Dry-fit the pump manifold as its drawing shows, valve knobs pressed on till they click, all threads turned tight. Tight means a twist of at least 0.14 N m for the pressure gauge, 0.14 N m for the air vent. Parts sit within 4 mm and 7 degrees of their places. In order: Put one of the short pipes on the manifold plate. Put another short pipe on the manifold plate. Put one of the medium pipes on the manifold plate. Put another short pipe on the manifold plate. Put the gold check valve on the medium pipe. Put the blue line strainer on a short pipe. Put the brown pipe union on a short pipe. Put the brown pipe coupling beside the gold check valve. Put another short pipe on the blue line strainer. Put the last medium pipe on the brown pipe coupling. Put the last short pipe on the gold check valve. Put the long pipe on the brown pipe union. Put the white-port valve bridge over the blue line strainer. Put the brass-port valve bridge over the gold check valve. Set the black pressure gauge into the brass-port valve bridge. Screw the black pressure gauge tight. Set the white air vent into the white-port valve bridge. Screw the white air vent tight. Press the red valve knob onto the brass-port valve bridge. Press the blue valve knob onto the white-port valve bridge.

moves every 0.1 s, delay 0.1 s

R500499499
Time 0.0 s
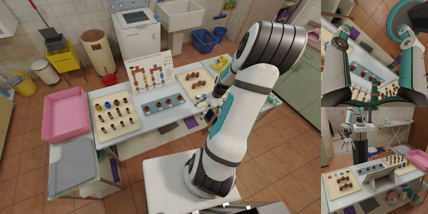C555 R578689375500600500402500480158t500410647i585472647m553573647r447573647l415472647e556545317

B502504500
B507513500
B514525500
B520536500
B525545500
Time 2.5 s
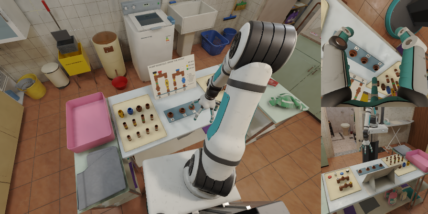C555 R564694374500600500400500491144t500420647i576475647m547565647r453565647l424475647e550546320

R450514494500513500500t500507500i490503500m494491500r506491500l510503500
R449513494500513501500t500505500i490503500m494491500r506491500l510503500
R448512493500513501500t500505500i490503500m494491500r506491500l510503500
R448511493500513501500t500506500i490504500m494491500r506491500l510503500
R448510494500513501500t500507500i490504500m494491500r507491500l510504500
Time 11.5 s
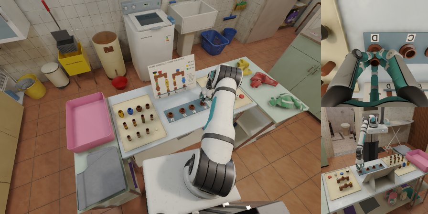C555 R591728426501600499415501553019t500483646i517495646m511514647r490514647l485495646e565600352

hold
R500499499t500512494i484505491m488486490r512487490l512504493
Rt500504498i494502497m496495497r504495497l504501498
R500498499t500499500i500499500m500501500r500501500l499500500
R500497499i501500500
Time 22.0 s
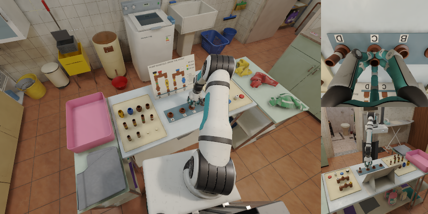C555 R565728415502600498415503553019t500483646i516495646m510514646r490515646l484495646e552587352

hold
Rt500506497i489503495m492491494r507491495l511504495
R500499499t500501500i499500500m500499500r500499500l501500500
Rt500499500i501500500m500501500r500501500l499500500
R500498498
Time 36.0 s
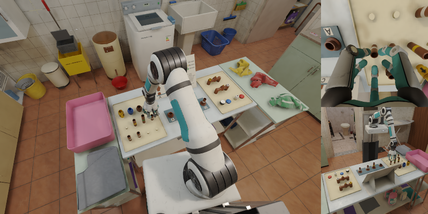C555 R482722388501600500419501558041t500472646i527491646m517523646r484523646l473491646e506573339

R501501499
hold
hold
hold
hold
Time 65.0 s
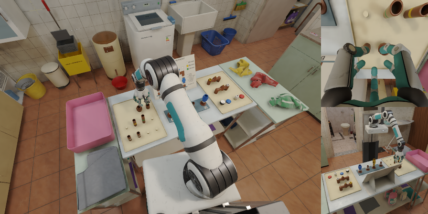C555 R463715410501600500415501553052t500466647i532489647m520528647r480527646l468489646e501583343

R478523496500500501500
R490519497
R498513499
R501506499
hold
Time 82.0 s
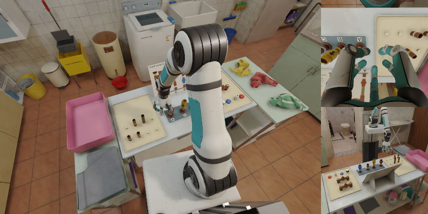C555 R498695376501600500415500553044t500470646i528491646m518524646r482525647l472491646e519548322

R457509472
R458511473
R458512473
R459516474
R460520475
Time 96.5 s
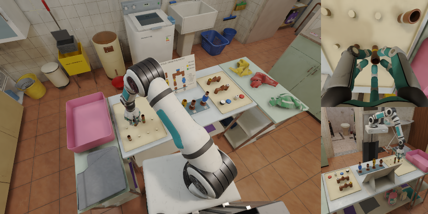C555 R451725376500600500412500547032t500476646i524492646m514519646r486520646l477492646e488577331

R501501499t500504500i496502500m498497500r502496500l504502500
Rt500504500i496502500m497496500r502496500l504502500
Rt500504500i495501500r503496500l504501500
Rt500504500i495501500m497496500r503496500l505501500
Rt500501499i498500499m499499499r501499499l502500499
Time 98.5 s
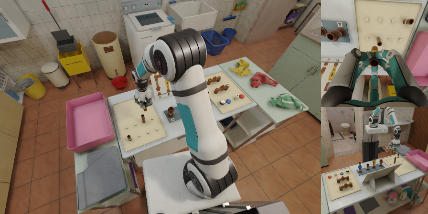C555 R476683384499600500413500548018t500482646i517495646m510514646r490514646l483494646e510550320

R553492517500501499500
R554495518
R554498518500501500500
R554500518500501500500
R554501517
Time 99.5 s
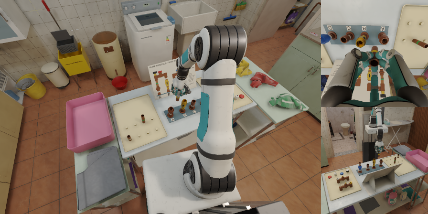C555 R533682404499600500414499551018t500482646i517495646m510513646r490514646l483495646e535551328

R553505517500501499500m489483488r510483489
R551507516
R545511515
R537514512
R526517508501501499500
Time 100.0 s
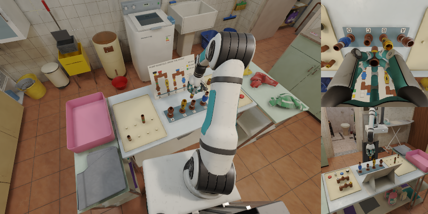C555 R561688414500600499415500552018t500482646i517495646m510513646r490514646l483495646e549560337

R516518504
R507514501
R501510500
hold
R500501499
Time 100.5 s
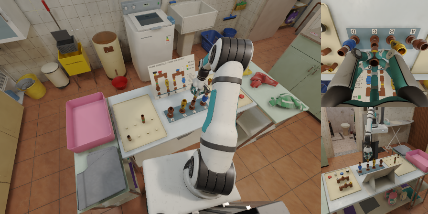C555 R565695416500600500415500553018t500482646i517495646m510513646r490514646l483495646e551565340

hold
hold
hold
hold
R499499499
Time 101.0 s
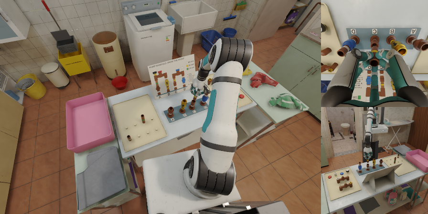C555 R565695416500600500415500553018t500482646i517495646m510513646r490514646l483495646e551565340

hold
hold
hold
R499508499
R499517499
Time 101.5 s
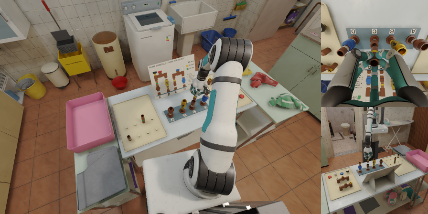C555 R565696416500600500415500553018t500482646i517495646m510513646r490514646l483495646e551565340

R500519499t500514492m488484488r509483489
R501514500
R500511499
R500509498
R500509498
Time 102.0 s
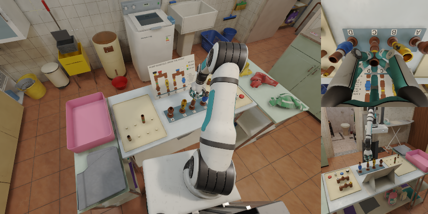C555 R565704416500600500415500553018t500482646i517495646m510513646r490514646l483494646e551570343

R500508499
R500504499
hold
hold
Rt500507496i490502495m494491494r505491495l509504495
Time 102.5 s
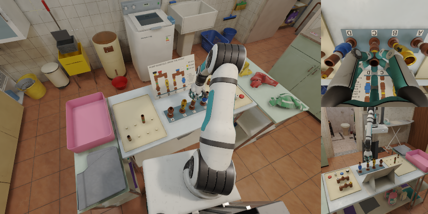C555 R565707416500600500415500553018t500482646i517495646m510513646r490514646l483494646e552572345

R500498499t500501500i499500500m500499500r500499500l501500500
Rt500499500i501500500m500501500r500501500l499500500
R500498499m500501500
R500497499t500499499i500500499m500500499r500500499l500500499
R500495499i501500499m501500499r499500499l499500499
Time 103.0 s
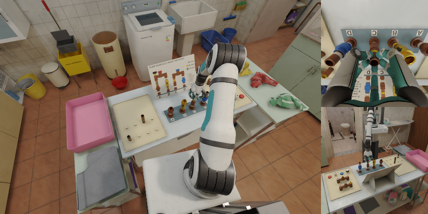C555 R565707416500600500415500553023t500480646i519494646m511515647r489516646l481494646e552572344

R500487499t500495500i504498500m503504500r497504500l495499500
R498477498t500492500i508497500m506508500r494508500l491497500
R488470492m505507500r495507500l493498500
R476469485r497504500l496499500
R464476478t500499501i502499501l499500501
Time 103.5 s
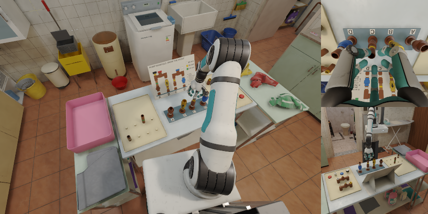C555 R561697413500600500415500553039t500472646i526492646m516522646r484522646l474492646e550566341

R458486475r500500501
R455495473
R454501472
R454504472
R454505472
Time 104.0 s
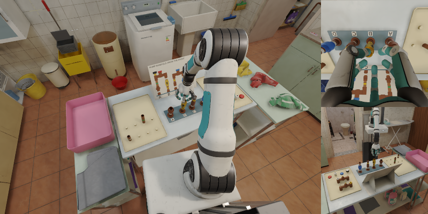C555 R538692400501600500415501553040t500472647i527491647m517523646r483523647l473492647e539554332

R454506472
R454507472
R454507472
R454508472
R454509472
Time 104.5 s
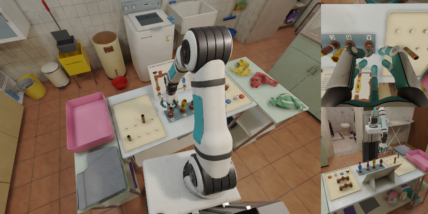C555 R512696385501600500415501553040t500472647i527491647m517523646r484523647l473492647e526551327

R455509472
R455509472
R455509472
R455509472
R455510473
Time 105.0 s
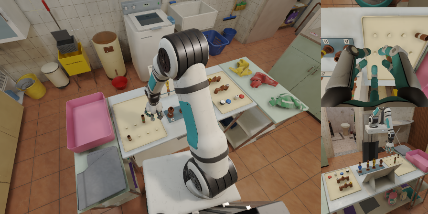C555 R484702369501600500415501553040t500472647i527491647m517523646r484523647l473492647e509552323

R455510473
R455511473
R456512473
R456513473
R457516474
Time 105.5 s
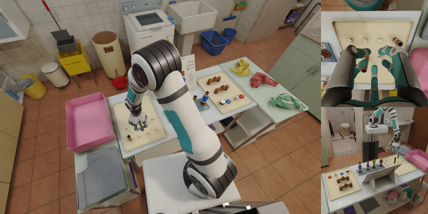C555 R459709355501600500415501553040t500472647i527491647m517523646r484523647l473492647e494558318

R460520475
R469523480
R478524486
R489520493
R498514497
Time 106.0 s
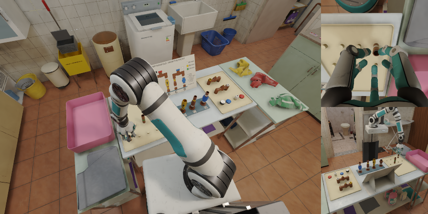C555 R444721346501600500415501553040t500472647i527491647m517523646r484523647l473492647e481568316

R502507499
hold
hold
hold
hold
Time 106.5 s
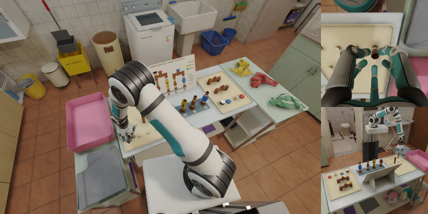C555 R444723346501600500415500553040t500472647i527491647m517523646r484523647l473492647e480570317

hold
R502499500
hold
R502499499
hold
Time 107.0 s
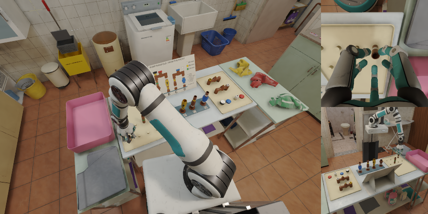C555 R444724346501600500415500553040t500472647i527491647m517523646r484523647l473492647e481570317

hold
R500508499t500502500i498501500r502498500l502500500
R499517498t500506500i495502500m498497501r503495500l505501500
R500518498i495502500r503495500
R501512499t500506500i494502500m497496501r504495500l505502500
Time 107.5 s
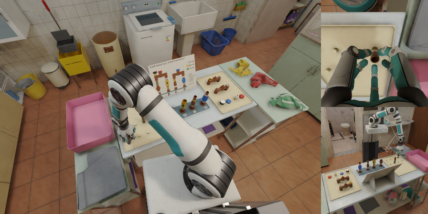C555 R444729346501600500415501553033t500477647i524492647m516521647r486519647l477492647e478574319

R501506500500500501500t500506500i494502500m496495500r504495500l505502500
Rt500506500i494502500m496495500r504495500l505502500
Rt500506499i494502499m496495499r504495499l506502499
Rt500501499i499500499m496495499r501499499l506502499
Rm499499499l503501500
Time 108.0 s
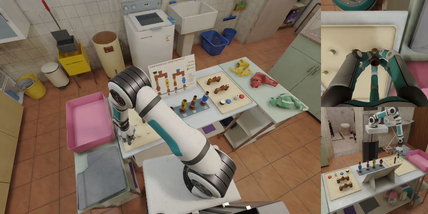C555 R444731346500600500415500553022t500482647i518494648m512516647r489515648l483494647e478576319

Rt500508496i490503495m495492495r507491494l507502496
Rt500514494i482506491m490486491r512484490l515505491
Rt500517491i476508486m486482487r515480486l520507486
R501497499i477507486m486482487l519506487
R501488499
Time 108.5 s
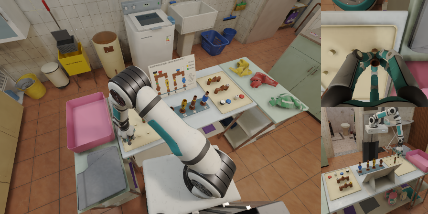C555 R444731346500600500415500553019t500484647i518495647m511515647r490514647l485495646e478575319

R503478500l518506488
R511468505
R520462511
R530462517
R538467522
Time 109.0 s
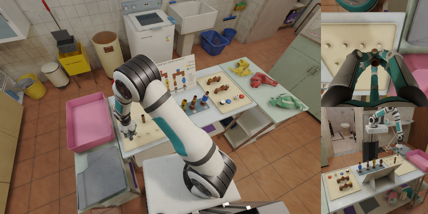C555 R450716349500600500415500553019t500484647i518495647m511515647r490514647l485495646e485565317

R542472525
R543476525
R544478526
R545479526
R545480526
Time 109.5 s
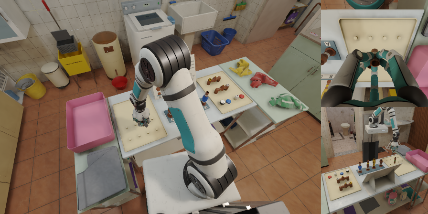C555 R472703363499600500415500553019t500484647i518495647m511515647r490514647l485495646e502554319

R545481527
R546481527
R546481527i477505486r515482486
R546482527
R545482527
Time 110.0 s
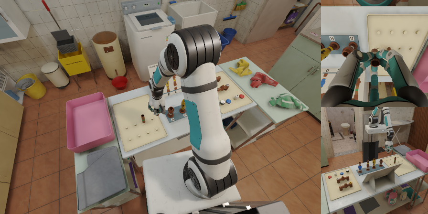C555 R499692380499600500415500553019t500484647i517495647m511515647r490514647l485495646e520548322

R545483527
R546483527
R547484527
R546484527
R546486527
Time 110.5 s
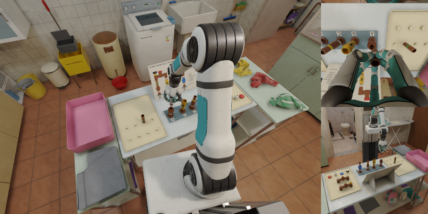C555 R521684393499600500415500553019t500484647i517495647m511515647r490514647l485495646e530547323

R545489526m485482486r515483487l518505489
R541496523
R534503520
R524511514
R515515508
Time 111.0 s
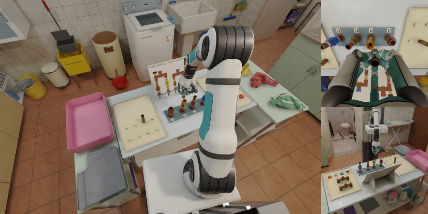C555 R543683406499600499415500553019t500484647i517495647m511515647r490514647l485495646e540553330

R507513503
R502509500
R500504499
hold
hold
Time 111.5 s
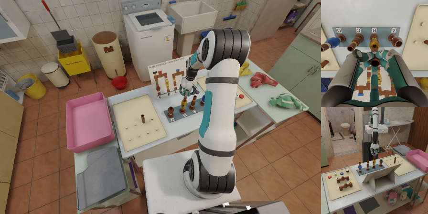C555 R544687407500600500415500553019t500484647i517495647m511515647r490514647l485495646e541555333

hold
hold
R500500499
hold
hold
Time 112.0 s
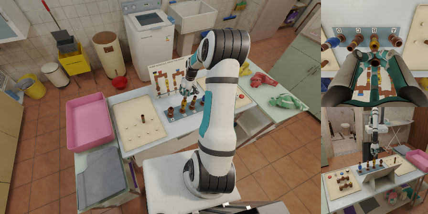C555 R544688407500600500415500553019t500484647i517495647m511515647r490514647l485495646e541555333

hold
R501509499
R502517499500500501500
R502518499
R501514499
